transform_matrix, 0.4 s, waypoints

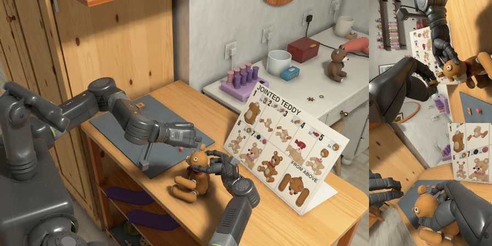R 548 25 147, -52 81 -27, 84 54 -1, 37, tips 20 12 124, 19 84 126, 6 45 63, -10 43 56, -22 41 51. L 518 56 227, 56 51 -64, -70 71 -5, 6, tips 15 -35 124, 23 -57 125, 6 -56 125, -10 -43 56, -22 -42 51. Base. Camera 27 -764 1028, 40 69 -61, 86 -51 -1
right matrix: -0.143 0.843 -0.519 0.548 0.235 0.538 0.810 0.025 0.961 -0.006 -0.275 0.147; gripper: 0.037; thumb: 0.020 0.012 0.124; index: 0.019 0.084 0.126; middle: 0.006 0.045 0.063; ring: -0.010 0.043 0.056; little: -0.022 0.041 0.051
left matrix: -0.433 -0.702 0.565 0.518 -0.480 0.710 0.515 0.056 -0.763 -0.048 -0.645 0.227; gripper: 0.006; thumb: 0.015 -0.035 0.124; index: 0.023 -0.057 0.125; middle: 0.006 -0.056 0.125; ring: -0.010 -0.043 0.056; little: -0.022 -0.042 0.051
base: 0.000 0.000 0.000

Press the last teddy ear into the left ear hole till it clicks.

right matrix: -0.143 0.843 -0.518 0.548 0.234 0.538 0.810 0.025 0.962 -0.005 -0.274 0.147; gripper: 0.022; thumb: 0.024 0.059 0.108; index: 0.020 0.037 0.111; middle: 0.006 0.044 0.063; ring: -0.011 0.043 0.056; little: -0.021 0.041 0.051
left matrix: -0.470 -0.555 0.686 0.503 -0.307 0.832 0.463 0.010 -0.827 0.007 -0.561 0.199; gripper: 0.000; thumb: 0.017 -0.058 0.115; index: 0.022 -0.046 0.120; middle: 0.005 -0.044 0.119; little: -0.021 -0.042 0.051
